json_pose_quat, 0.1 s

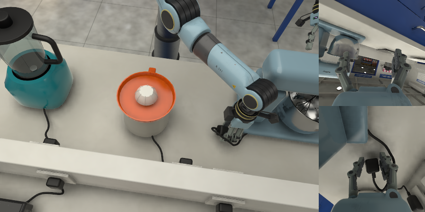R 605 -243 24, -4 -5 -100, 75 -66 0, 43. L 592 257 99, 68 -48 -55, 43 87 -23, 104. Camera 705 -648 739, -38 34 -86, 61 79 5
{"right": {"position": [0.605, -0.243, 0.024], "rotation": [0.015, 0.910, 0.412, -0.029], "gripper": 0.043}, "left": {"position": [0.592, 0.257, 0.099], "rotation": [0.429, 0.148, 0.867, -0.203], "gripper": 0.104}}

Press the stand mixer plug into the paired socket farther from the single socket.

{"right": {"position": [0.606, -0.243, 0.022], "gripper": 0.039}}
